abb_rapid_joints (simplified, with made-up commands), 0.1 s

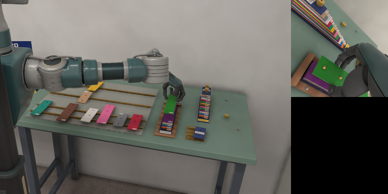R joints 104 82 -117 87 -123 91 -72, 422 -606 72, -7 0 -100, -19 -98 2, 42, tips 15 17 124, 24 74 125, 6 74 125, -9 40 63, -21 39 57. Torso joints 682. Base. Camera -862 -474 768, 88 0 -48, 2 -100 4
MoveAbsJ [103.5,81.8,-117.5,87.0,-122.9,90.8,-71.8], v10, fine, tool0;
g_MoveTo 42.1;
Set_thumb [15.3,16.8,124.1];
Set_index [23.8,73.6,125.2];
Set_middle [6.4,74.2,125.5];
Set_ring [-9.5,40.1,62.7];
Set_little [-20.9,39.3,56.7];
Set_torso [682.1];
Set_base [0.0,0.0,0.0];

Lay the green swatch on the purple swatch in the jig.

MoveAbsJ [103.1,81.8,-117.6,87.0,-123.0,90.3,-71.4], v40, fine, tool0;
g_MoveTo 27.2;
Set_thumb [15.0,20.2,124.4];
Set_index [23.6,71.3,124.8];
Set_middle [6.3,73.0,125.3];
Set_ring [-9.5,40.2,62.7];
Set_little [-20.6,39.3,56.5];
Set_base [0.0,-0.2,0.0];
